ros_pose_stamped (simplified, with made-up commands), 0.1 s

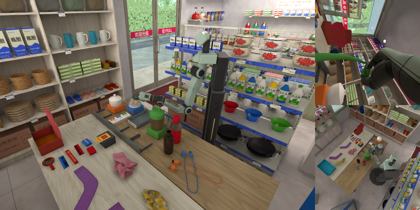R 680 160 275, 82 -48 -30, 55 54 63, 13, tips 21 34 148, 21 79 149, 8 54 76, -14 52 68. Base. Camera 280 1626 1043, 11 -86 -49, -99 -11 -1
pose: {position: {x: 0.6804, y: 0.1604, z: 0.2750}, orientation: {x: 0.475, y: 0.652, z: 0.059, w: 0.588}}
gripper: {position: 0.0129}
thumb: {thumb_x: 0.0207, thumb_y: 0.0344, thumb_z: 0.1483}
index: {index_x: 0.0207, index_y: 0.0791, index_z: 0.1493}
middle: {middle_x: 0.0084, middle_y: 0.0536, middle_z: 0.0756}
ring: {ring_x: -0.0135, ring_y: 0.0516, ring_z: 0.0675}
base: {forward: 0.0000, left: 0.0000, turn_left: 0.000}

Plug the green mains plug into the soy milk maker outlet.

pose: {position: {x: 0.6958, y: 0.1562, z: 0.2565}, orientation: {x: 0.516, y: 0.672, z: 0.023, w: 0.531}}
gripper: {position: 0.0000}
thumb: {thumb_x: 0.0232, thumb_y: 0.0594, thumb_z: 0.1402}
index: {index_x: 0.0244, index_y: 0.0558, index_z: 0.1416}
middle: {middle_x: 0.0084, middle_y: 0.0536, middle_z: 0.0755}
ring: {ring_x: -0.0135, ring_y: 0.0517, ring_z: 0.0675}
